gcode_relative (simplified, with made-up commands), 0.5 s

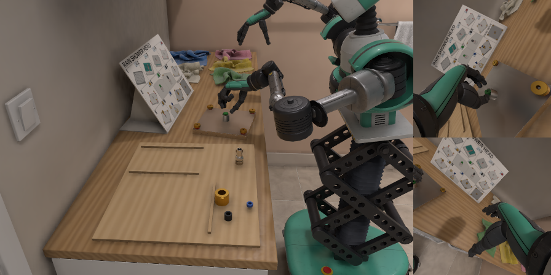R 400 -328 239, 0 0 -100, 100 0 0, 96, tips 15 -12 123, 21 106 124, 4 106 125, -13 107 122, -28 104 102. L 496 -29 71, 37 9 -92, -81 51 -28, 23, tips 15 -28 124, 23 -66 126, 7 -67 125, -10 -40 66, -22 -39 59. Base. Camera 446 1185 625, 10 -87 -49, -100 -10 -3

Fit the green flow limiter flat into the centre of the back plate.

T2 G91 G1 X1.6 Y0.3 Z3.5 A-2.5 B7.2 C-0.2 S23.6
